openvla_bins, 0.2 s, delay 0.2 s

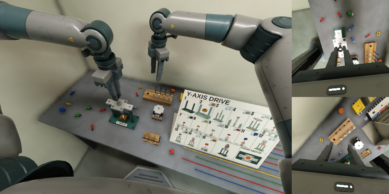R 56 -126 614, 0 64 77, 36 71 -60, 61. L -135 -4 508, 0 64 76, 31 -73 61, 21. Base. Head 9 50. Camera 1398, 0 -64 -77

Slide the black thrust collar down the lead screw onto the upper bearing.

128 128 128 128 128 128 121 128 135 136 128 128 128 0 128 128 128 128 128
